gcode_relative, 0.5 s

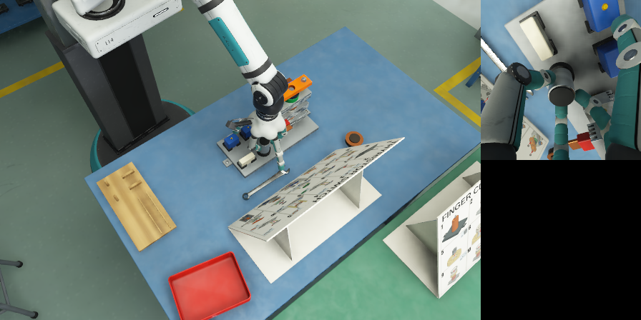R 639 127 68, -1 1 -100, -8 100 1, 34, tips 0 -24 146, 89 -29 145, 15 21 147, -14 21 146, -90 -29 145. Base. Camera 1035 -326 1025, -36 33 -87, 67 74 0

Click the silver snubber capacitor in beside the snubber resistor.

G91 G1 X0.0 Y0.0 Z0.0 A0.0 B0.0 C0.0 S44.7
M100 (thumb) 0.0 -3.7 -0.2
M100 (index) 19.3 -6.6 -12.9
M100 (middle) 1.0 1.5 0.1
M100 (ring) -2.4 2.5 0.0
M100 (little) -19.1 -5.8 -14.1
